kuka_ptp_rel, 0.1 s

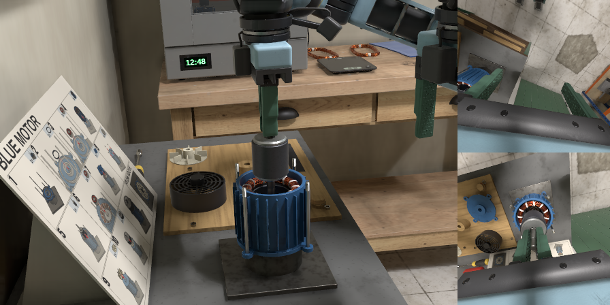R joints 143 10 -97 62 112 -99 64, 583 -59 233, 0 -1 -100, 20 98 0, 12. L joints 142 36 -82 107 115 -105 76, 431 144 250, 0 0 -100, 0 100 0, 110. Torso joints 380. Base. Camera 837 624 479, -25 -90 -36, -95 29 -6

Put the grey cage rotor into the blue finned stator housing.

R: PTP_REL {A1 -0.63, A2 0.25, A3 -0.24, A4 0.76, A5 -0.38, A6 0.79, A7 0.33}
R: GRIP(0.1)
